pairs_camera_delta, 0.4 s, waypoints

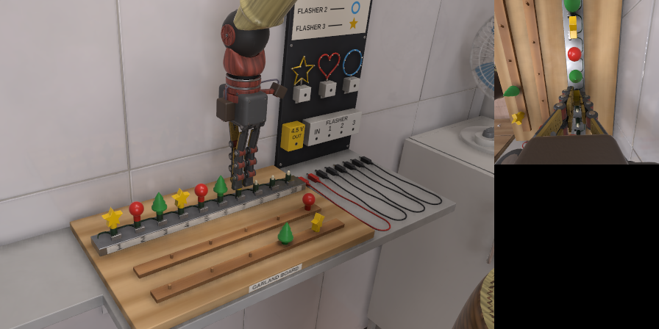R -16 23 926, -5 89 44, -57 -39 72, 11. Camera 518, 5 -89 -45

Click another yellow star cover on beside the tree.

position x=+0 y=+14 z=+6 grip=-11
